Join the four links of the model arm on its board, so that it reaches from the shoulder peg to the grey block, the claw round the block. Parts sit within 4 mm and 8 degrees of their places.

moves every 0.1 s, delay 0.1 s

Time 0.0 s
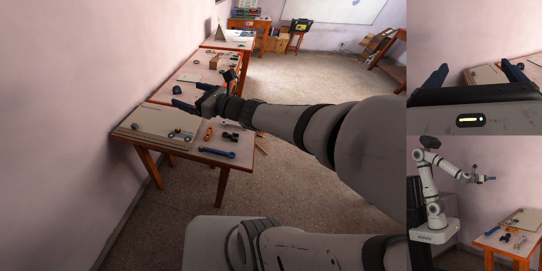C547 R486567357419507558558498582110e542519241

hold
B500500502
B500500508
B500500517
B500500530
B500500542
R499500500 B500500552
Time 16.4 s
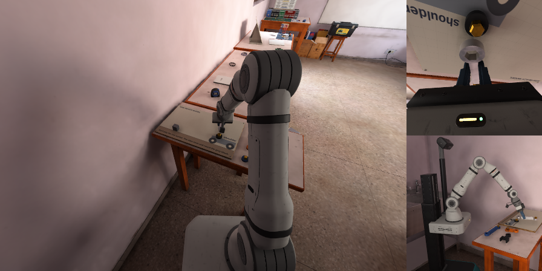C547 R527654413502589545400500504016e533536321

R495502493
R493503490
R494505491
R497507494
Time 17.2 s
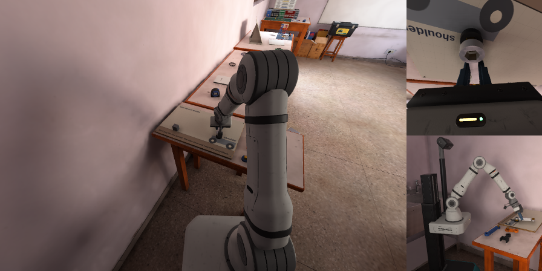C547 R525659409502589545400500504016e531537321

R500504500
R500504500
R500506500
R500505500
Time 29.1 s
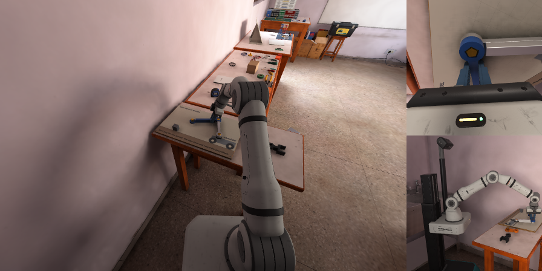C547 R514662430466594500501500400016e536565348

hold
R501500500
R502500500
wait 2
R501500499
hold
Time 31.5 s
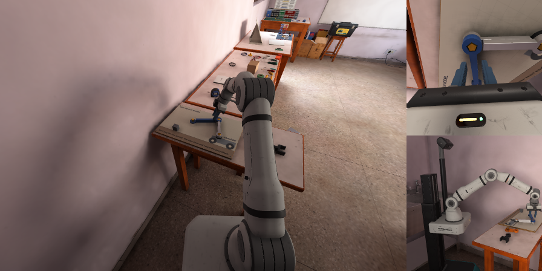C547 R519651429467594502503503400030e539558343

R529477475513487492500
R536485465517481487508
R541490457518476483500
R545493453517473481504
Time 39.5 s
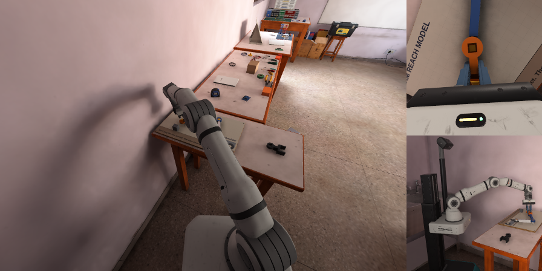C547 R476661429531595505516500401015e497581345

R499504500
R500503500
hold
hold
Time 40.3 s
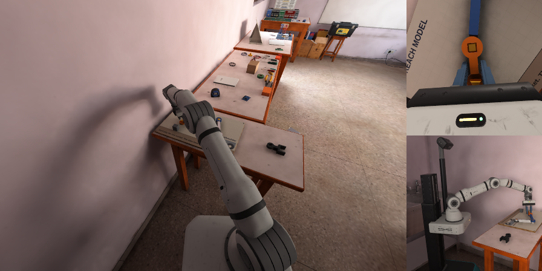C547 R475663429532595505516500401030e497583346

hold
hold
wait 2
R499496499
R497490499
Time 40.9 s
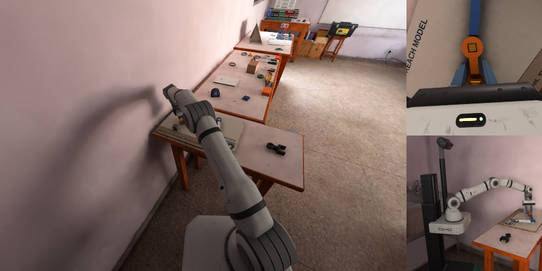C547 R475662429531595505516500401030e497582346

R493478498
R491469498500501500500
R496467495502505501500
R505472493505509503500
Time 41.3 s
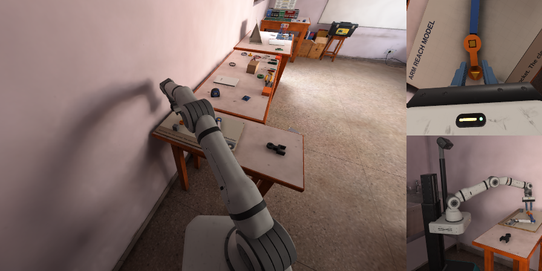C547 R473651428531595506513502401030e497578344

R520481489508517505500
R533489486511524507500
R544493484513530509500
R548493482513533511505
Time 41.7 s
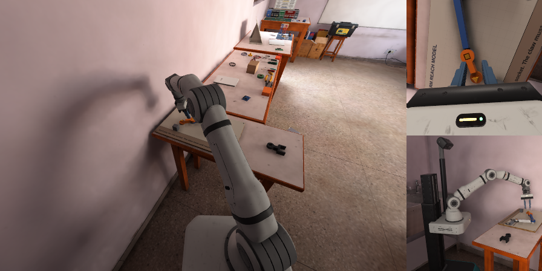C547 R485646423524596512480517403030e506558336

R549494480512534512500
R549495480511534512510
R549496480509535513500
R550496480508535513507
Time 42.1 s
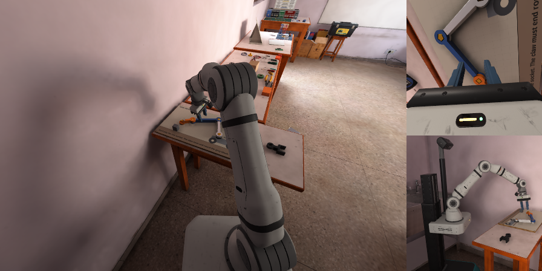C547 R506644415514597518433523430040e521542326

R550497480507535514500
R549497480506535514507
R550498481505535514500
R550499481503534515507
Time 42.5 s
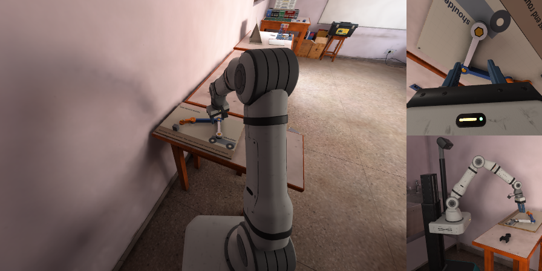C547 R527643406505597523404510475054e533533316

R549499480502534515500
R549499480501534515507
R549500479500534515500
R550501479498534516506
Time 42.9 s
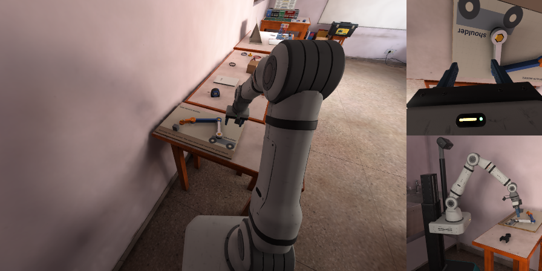C547 R548642398494597525404488525068e544529310

R550501480497534516500
R550502480496534516504
R550503479494534515500
R549503479493534515500
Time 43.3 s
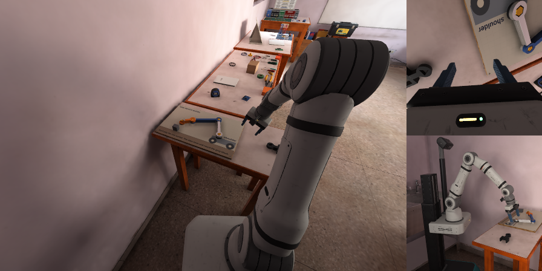C547 R569643389484596525434471569078e554528306

R549504479492534515500
R549504478491533515503
R550505479489533515500
R549505479488533515500
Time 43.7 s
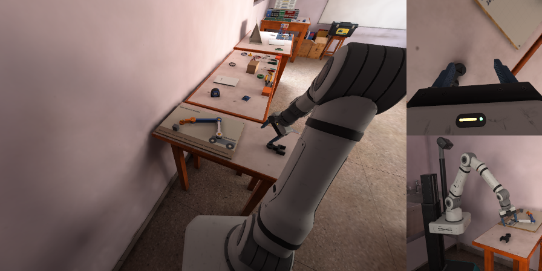C547 R589645381474594522482473595081e566531306

R548506479487532514500
R546507480487531513500
R538510484488526511500
R527513488490520508500
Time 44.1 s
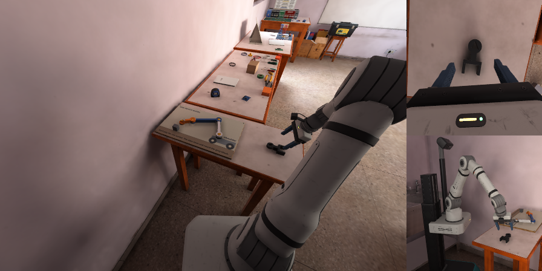C547 R608648373465592518529492595081e579537307

R513515494493512505500
R504514498497506502500
R499511501
R498506501
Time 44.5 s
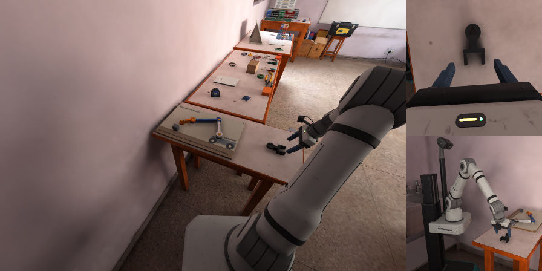C547 R611654371463591517540500591081e584541309

hold
hold
hold
R498503500
R496507501500501500500
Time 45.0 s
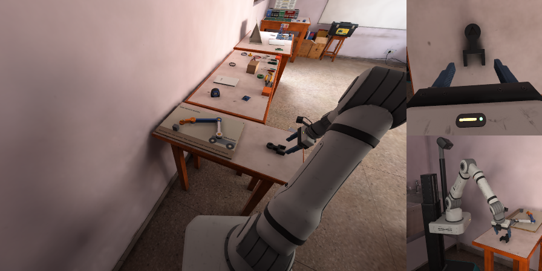C547 R611655371463591517540500592081e584541310

R493514503499502500500
R491518505500502500500
R490520505
R492518504500501500484
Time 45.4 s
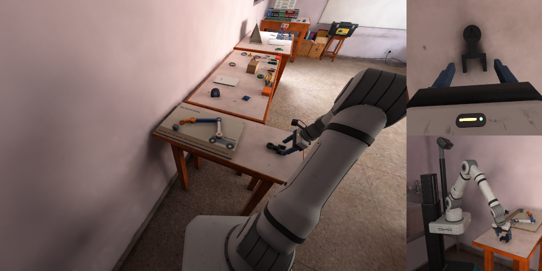C547 R607661373463591517542500591081e584543313

R495512502
R497506501
hold
hold
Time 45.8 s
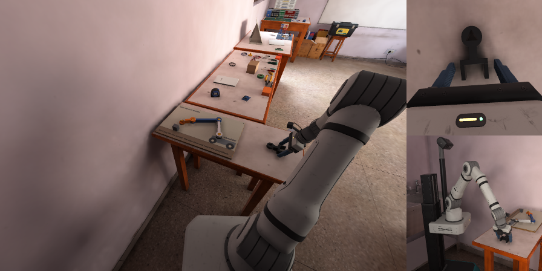C547 R606665374463591517543500590081e585545314

hold
R500500500500500500460
R500500500500500500460
R500500500500500500460
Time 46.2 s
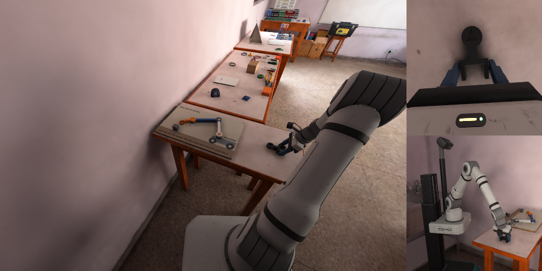C547 R606665374463591517543500590053e585545314

R500500500500500500490
R500500500500500500490
R500500500500500500490
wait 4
R500496500
R500490500
R500477500
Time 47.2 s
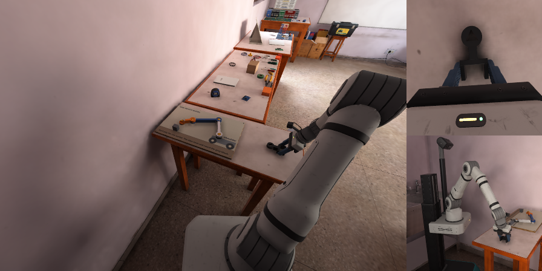C547 R606663373463591517543500590052e584544314

R498467500500498500500
R494466501500494500500
R489472502500490500500
R480481504500481500500
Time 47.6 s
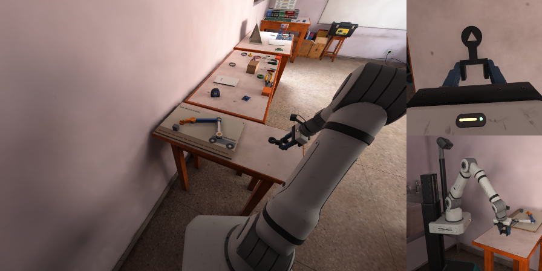C547 R604650374462592514535500594052e579538310

R471489506500473500500
R464494508500467500500
R462495508500463500500
R461495508499462500500
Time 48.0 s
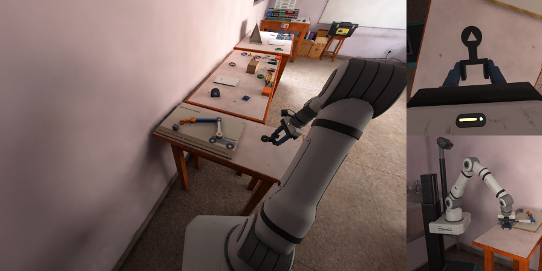C547 R590647377460592496490500599052e573539315

R461495508499462500500
R462496508500462501500
R463496508500462501500
R463497509500462500500
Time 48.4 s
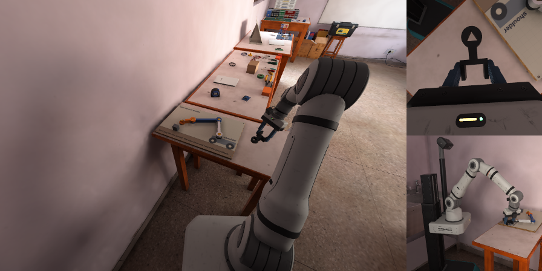C547 R574645380468591475438500579052e563541322

R463497509500462500500
R463497509500462500500
R464497510500463500500
R464498511500463500500
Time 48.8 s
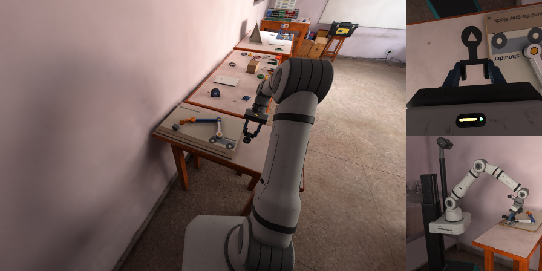C547 R558644384486591462406500534052e552542328

R464498511500462500500
R464499511500462500500
R464499512500462499500
R465499513500462499500
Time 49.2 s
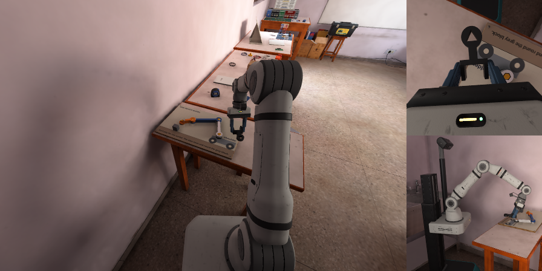C547 R543644389509591460402500478052e539544331

R465499513500462500500
R464500513500462500500
R463501514500463500500
R463501514500463500500
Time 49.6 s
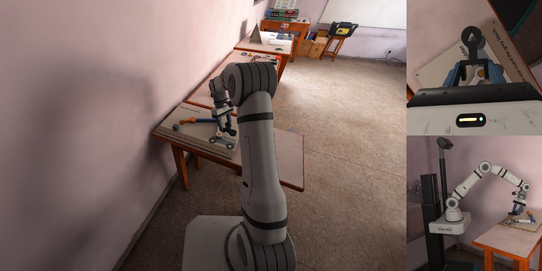C547 R528644395529591471429500430052e526546331

R463501515501462500500
R463501515501462500500
R462501515501462500500
R462502515500462500500
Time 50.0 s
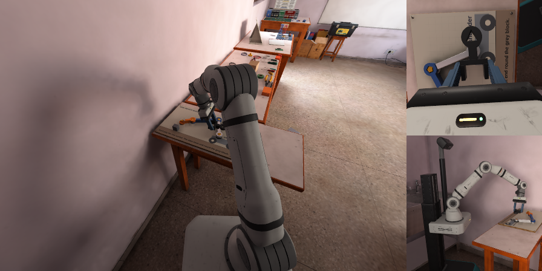C547 R512644401540591491477500403052e516546329

R461502515500462500500
R460503516501462500500
R460503516501462500500
R459503515500462500500
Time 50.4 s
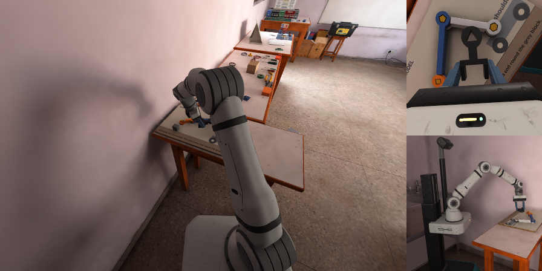C547 R496646408539591513533500406052e508547326

R459504515500462500500
R459506514501463500500
R461508513501464501500
R467509511500469501500
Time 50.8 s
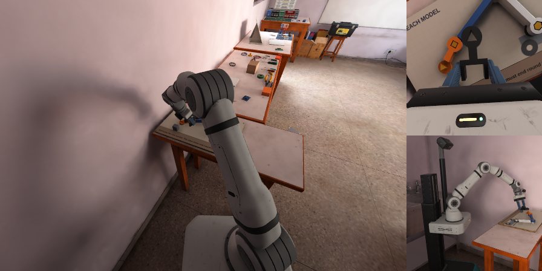C547 R478648414526591531577500437052e503548325

R474508509500477500500
R484505506501486500500
R492503503501493501500
R498501500500497501500
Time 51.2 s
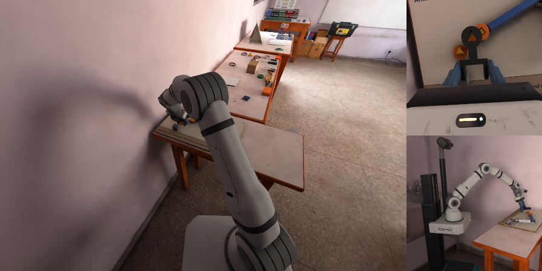C547 R470651417517591537590500457052e501550326

hold
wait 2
R499500500
R496500500
R490501500
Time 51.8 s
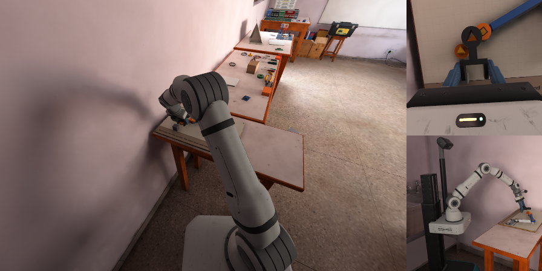C547 R470651417517591537591500458052e501550326

R485501500
R483501500
R484501499
R489502499
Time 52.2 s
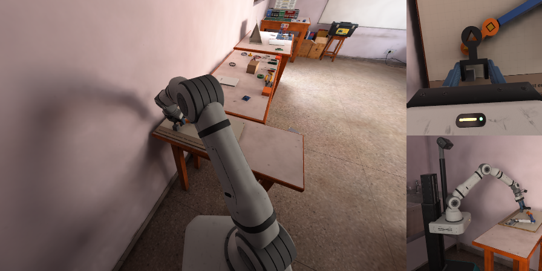C547 R464652416517591537591500458052e497553326

R493502500
R498504500
R500506500
R500509499
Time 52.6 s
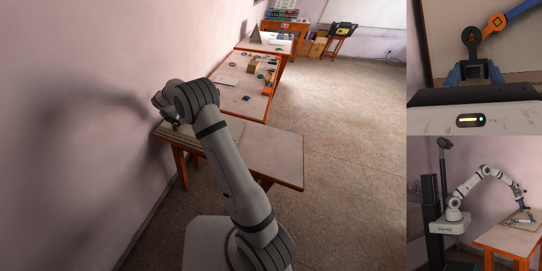C547 R461653416517591537591500458052e496554327

R500510499
R500512498
R499515498
R499517498
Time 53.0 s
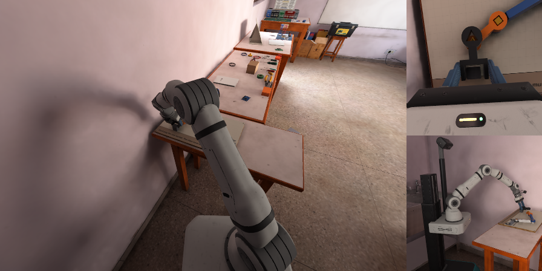C547 R461654417516591539591502458053e496554327

R499519498
R500519498
R501511500
R501503499
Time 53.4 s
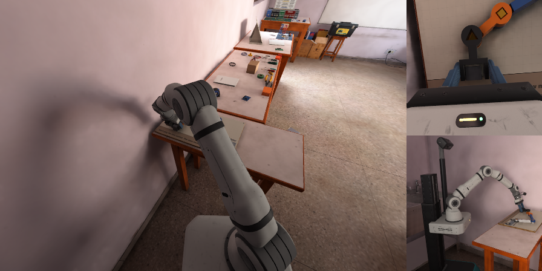C547 R461660416517591537591500458053e495557328

R501505499
R501506499
R501504499
hold
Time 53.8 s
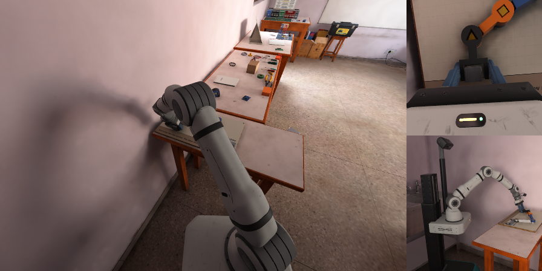C547 R461662416517591537591500458053e494558329

hold
hold
R501500499500500500514
hold
hold
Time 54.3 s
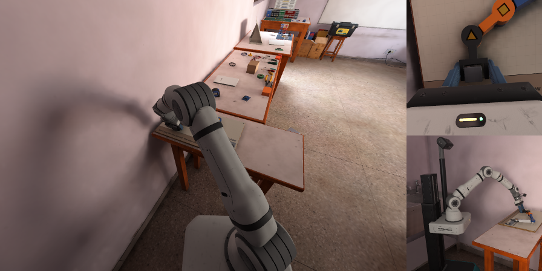C547 R461663416517591537591500458056e494558329

hold
R500499500
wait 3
R499496499
R499490496
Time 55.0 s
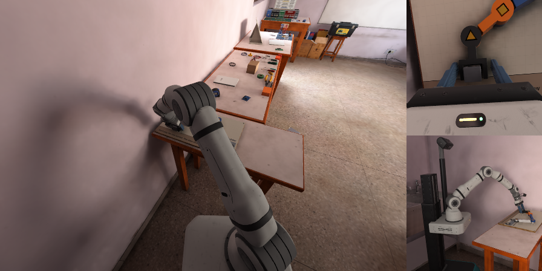C547 R461662416517591537591500458067e494557329

R497478491
R496468487
R502463486500501501500
R512465487500502502508
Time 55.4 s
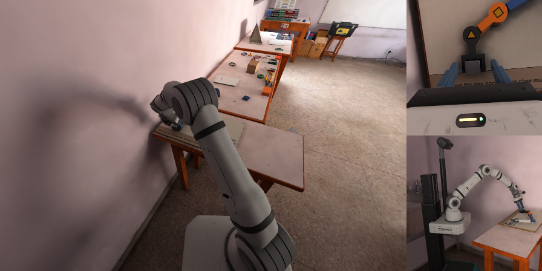C547 R460652412517591537591501458067e497550323

R530469491501505503500
R544472493501507504520
R555475494501508505500
R560477494502508506511
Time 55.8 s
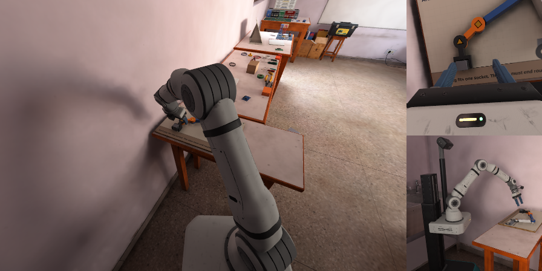C547 R474639408515592537587506451084e509538315

R562480494502508506500
R563483494501508506500
R562488494501509506500
R559492494501509505500
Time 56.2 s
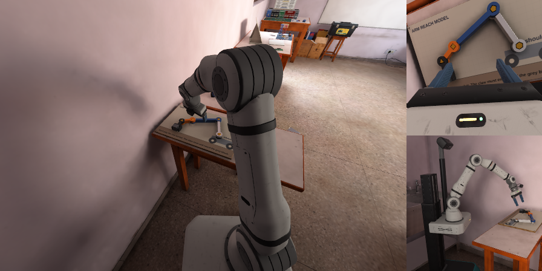C547 R500631406510592538580515441090e524529307

R549496495501507504500
R538498496501505504500
R524499498
R512499499500502501500
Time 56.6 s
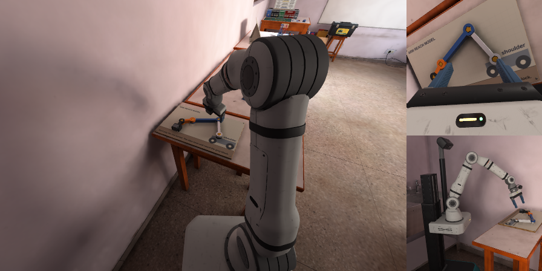C547 R519630404507592539572522435090e531526303

R504500500
hold
hold
hold
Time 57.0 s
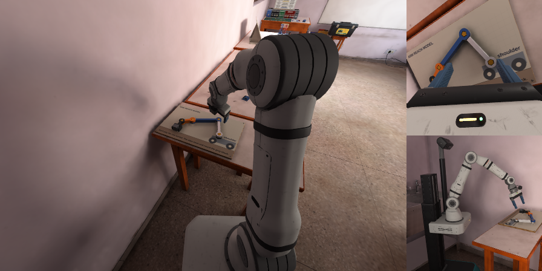C547 R521630404507592538572522434090e531526303

hold
hold
hold
hold
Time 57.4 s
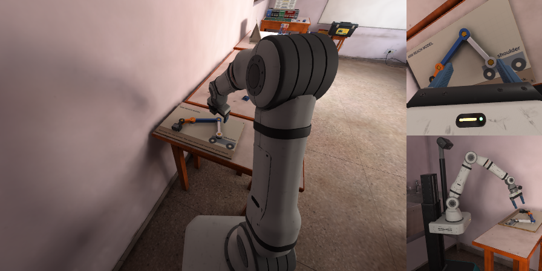C547 R521630404507592538572522434090e531526303

hold
hold
hold
hold
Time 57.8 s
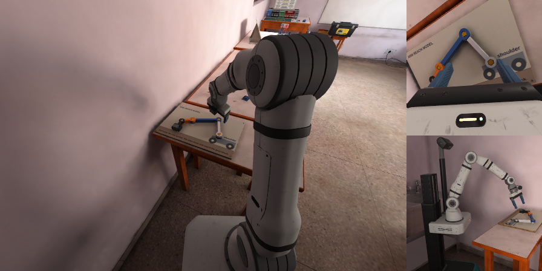C547 R521630404508592538572522434090e531526303

done
